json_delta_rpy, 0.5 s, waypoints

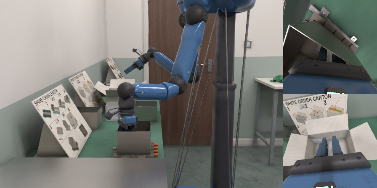R 485 -287 266, 82 9 -57, 11 -99 0, 19. L 410 540 61, 0 1 -100, 46 -89 -1, 21. Base. Camera 292 1748 512, 4 -98 -19, -100 -4 -1

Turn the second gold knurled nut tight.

{"right": {"position": {"x": 0.2, "y": -0.3, "z": -0.2}, "rotation": {"roll": -0.1, "pitch": 0.0, "yaw": 0.1}}, "left": {"position": {"x": 0.7, "y": -0.7, "z": -0.3}, "rotation": {"roll": 0.0, "pitch": 0.1, "yaw": -60.2}, "grip": 0.00}, "base": {"forward": 0.3, "left": 0.2, "turn_left": 0.0}}
